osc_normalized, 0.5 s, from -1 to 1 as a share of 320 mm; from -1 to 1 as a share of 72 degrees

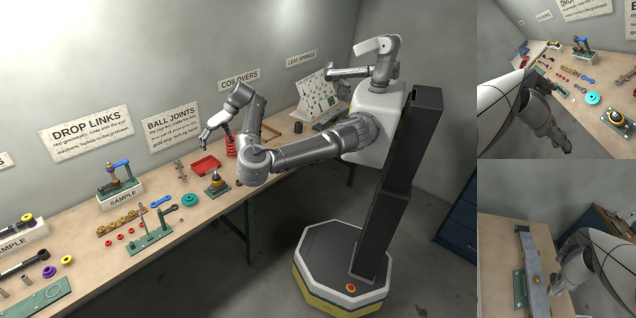R 284 -748 175, 0 0 -100, -88 -48 0, 14, tips 16 29 122, 18 72 123, 7 47 80, -11 43 71. L 589 341 370, 0 1 -100, -67 -74 0, 104, tips 9 10 133, 25 -112 135, 6 -113 135, -11 -113 131. Base. Camera 27 1125 987, 41 -69 -60, -88 -48 -5

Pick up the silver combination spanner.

[0.000, 0.002, 0.090, 0.000, 0.000, 0.000, 0.74, 0.000, 0.000, 0.000, 0.000, 0.000, 0.000, 0.000, 0.000, 0.000, 0.000, 0.000, 0.000, 0.000, 0.000, 0.000, 0.000, 0.000, 0.000, -1.00, 0.000, 0.000, 0.000, 0.000, 0.000, 0.000, 0.000, 0.000, 0.000, 0.000, 0.000, 0.000, 0.000, 0.000, 0.000]
